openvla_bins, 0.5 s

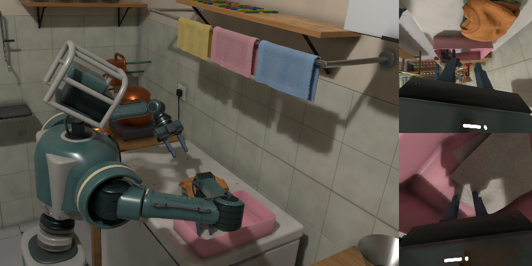R 19 357 1493, 1 92 39, 99 -5 10, 32. L -79 75 1649, 47 86 -18, 84 -38 39, 44. Base. Camera 927, 8 -92 -39

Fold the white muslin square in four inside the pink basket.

130 129 129 128 127 129 58 128 128 128 128 128 128 103 128 128 128
